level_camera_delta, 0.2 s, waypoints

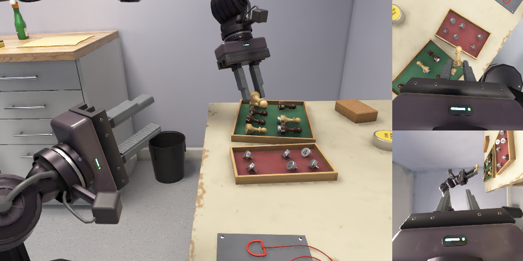R -78 169 412, 61 -15 78, 9 99 12, 38. L 116 234 669, 21 87 -44, -90 0 -43, 26. Camera 350, -2 43 90, 100 5 0

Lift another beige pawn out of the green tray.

R500498500498500502500 L467481455497530501474
